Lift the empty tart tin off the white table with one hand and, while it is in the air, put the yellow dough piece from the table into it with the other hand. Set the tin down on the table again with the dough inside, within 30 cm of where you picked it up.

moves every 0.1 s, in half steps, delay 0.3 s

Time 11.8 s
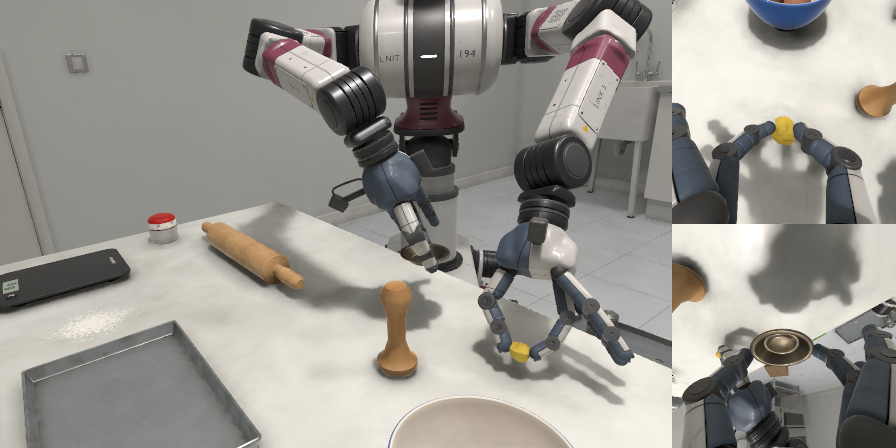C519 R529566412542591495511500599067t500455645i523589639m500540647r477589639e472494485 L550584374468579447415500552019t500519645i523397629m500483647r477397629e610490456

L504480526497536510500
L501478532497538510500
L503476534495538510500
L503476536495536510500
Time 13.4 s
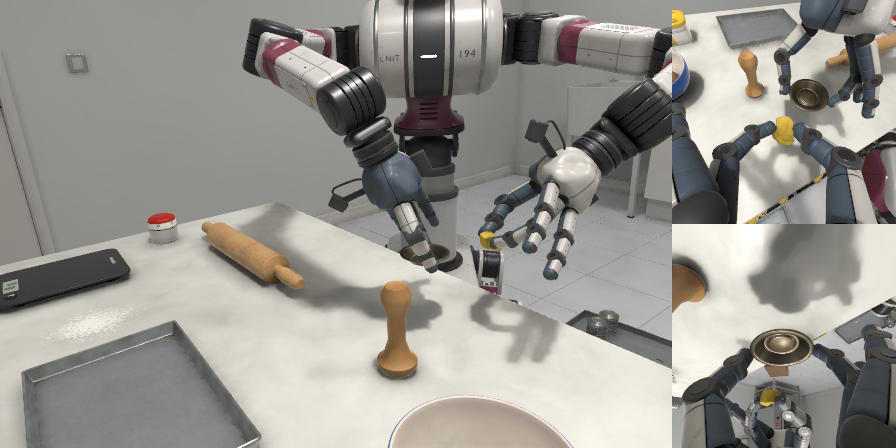C519 R528566412542591495511500599067t500455645i523589639m500540647r477589639e472494485 L551559402421561495492498600018t500519645i523397629m500483647r477397629e648509463

L456502522
L457506514
L466506505
L482504502500500500500
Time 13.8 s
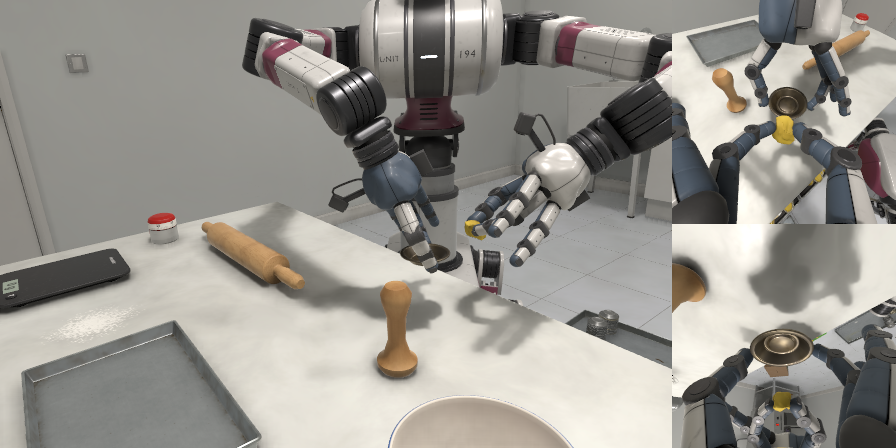C519 R529566412542591495511500599067t500455645i523589639m500540647r477589639e472494485 L546557408419557509511500599018t500519645i523397629m500483647r477397629e645511462

hold
hold
hold
L490512501
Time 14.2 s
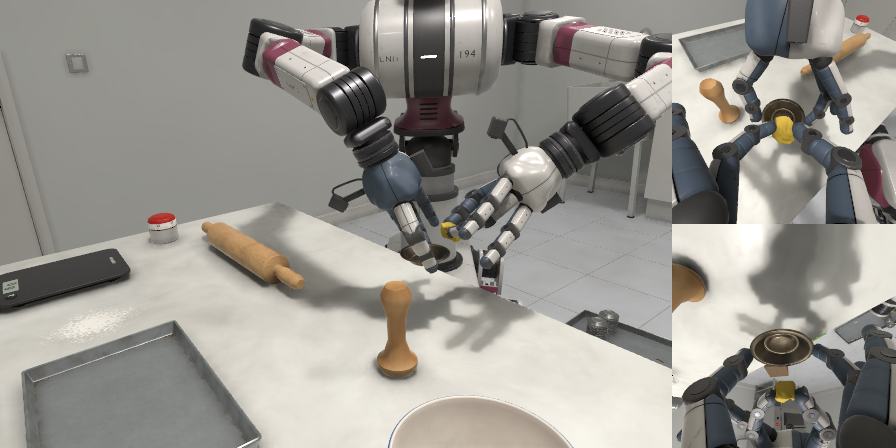C519 R529566412542591495511500599067t500455645i523589639m500540647r477589639e472494485 L539558410419557509511500599018t500519645i523397629m500483647r477397629e641511461

L480522502
L474528502
L474526502
L480522504
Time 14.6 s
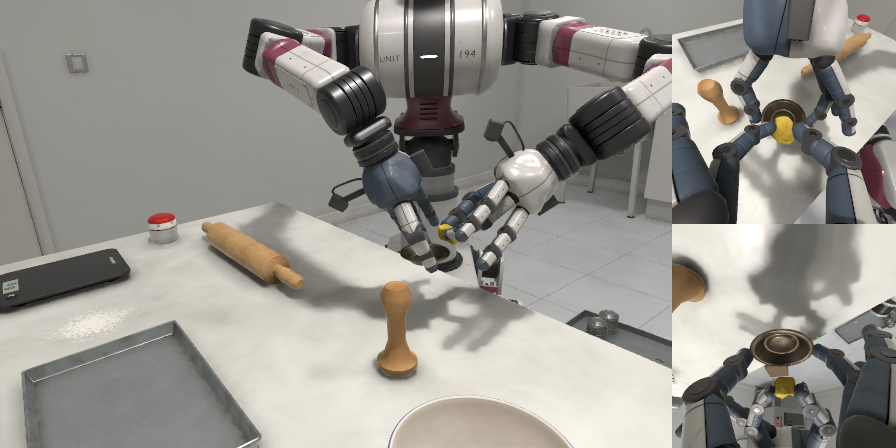C519 R529566412542591495511500599067t500455645i523589639m500540647r477589639e472494485 L538559410419557509511500599018t500519645i523397629m500483647r477397629e640511461

L484516503
L492508501
hold
hold
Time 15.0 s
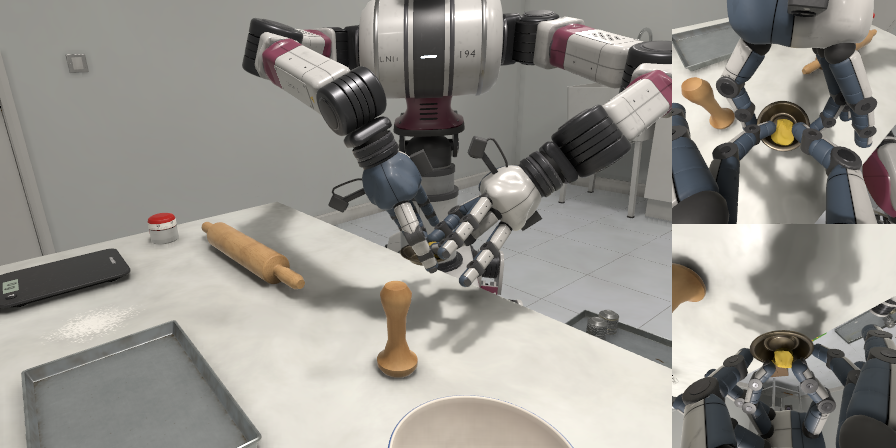C519 R529566412542591495511500599067t500455645i523589639m500540647r477589639e472494485 L533564411419557509511500599018t500518645i523397629m500483647r477397629e636514460

Lt500504500m500496500
Lt500506500m500494500
Lm500494500
L500500500
